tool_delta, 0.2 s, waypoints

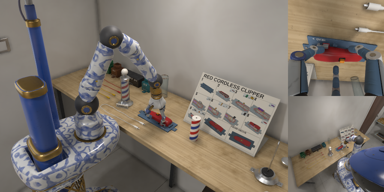R 93 818 1143, 11 98 17, -44 -11 89, 71, tips 0 -41 144, 39 22 145, -39 22 145. Base. Camera 872, 1 52 86, 100 -1 0

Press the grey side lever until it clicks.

R510506452503506500530t500482503i514508501m486508501 B500500500
